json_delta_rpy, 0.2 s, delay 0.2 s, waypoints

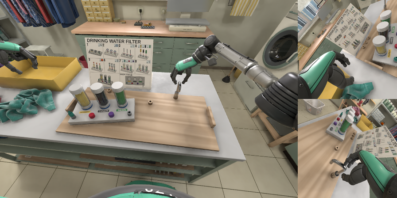R 607 -94 999, 0 0 -100, 0 100 0, 26, tips 15 26 125, 24 67 125, 7 67 125, -10 40 66, -22 39 60. L 471 606 1115, 0 0 -100, -86 50 0, 40, tips 15 -19 124, 23 -74 125, 7 -74 125, -10 -40 66, -22 -39 60. Base. Head 7 45. Camera 99 10 1392, 67 9 -74, 12 -99 -1

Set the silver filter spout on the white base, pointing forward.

{"right": {"position": {"x": 0.2, "y": 0.1, "z": -8.4}, "rotation": {"roll": -0.3, "pitch": 0.0, "yaw": 0.2}, "grip": 0.26, "thumb": {"thumb_x": 0.1, "thumb_y": 2.0, "thumb_z": 0.0}, "index": {"index_x": -0.3, "index_y": -0.2, "index_z": -0.2}, "middle": {"middle_x": 0.0, "middle_y": -1.5, "middle_z": 0.0}, "ring": {"ring_x": -0.1, "ring_y": 0.2, "ring_z": -0.1}, "little": {"little_x": 0.0, "little_y": -0.6, "little_z": -0.3}}, "left": {"position": {"x": 0.3, "y": 0.1, "z": 0.2}, "rotation": {"roll": 0.3, "pitch": 0.2, "yaw": 0.3}, "thumb": {"thumb_x": 0.1, "thumb_y": 0.2, "thumb_z": 0.0}, "index": {"index_x": 0.0, "index_y": -0.1, "index_z": 0.0}, "middle": {"middle_x": 0.0, "middle_y": -0.1, "middle_z": 0.0}, "ring": {"ring_x": -0.1, "ring_y": 0.0, "ring_z": -0.5}, "little": {"little_x": 0.2, "little_y": 0.0, "little_z": 0.1}}, "base": {"forward": 0.0, "left": -0.3, "turn_left": 0.0}, "head": {"pan": 0.6, "tilt": -0.2}}
